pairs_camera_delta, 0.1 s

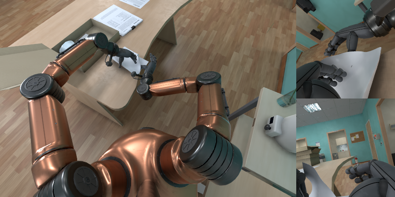R -19 -224 811, -43 -63 65, 78 -62 -8, 81, tips 15 -10 103, 17 89 104, 3 90 106, -10 90 102. L -117 -197 787, 1 43 90, -92 35 -16, 80, tips 12 7 104, 17 -85 105, 3 -86 105, -11 -86 102. Camera 1401, 0 -44 -90

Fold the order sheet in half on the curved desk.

R: position x=+0 y=+1 z=+1 rotation rx=+0.0 ry=+0.3 rz=-0.1 thumb thumb_x=-7 thumb_y=-1 thumb_z=-1 index index_x=+0 index_y=+0 index_z=-1 middle middle_x=+0 middle_y=+0 middle_z=+0 ring ring_x=+0 ring_y=+0 ring_z=+0 | L: position x=+12 y=-5 z=+5 rotation rx=+0.5 ry=+0.5 rz=-0.2 grip=-1 thumb thumb_x=+0 thumb_y=+0 thumb_z=+0 index index_x=+0 index_y=-1 index_z=+0 middle middle_x=+0 middle_y=+0 middle_z=+0 ring ring_x=+0 ring_y=+0 ring_z=+0
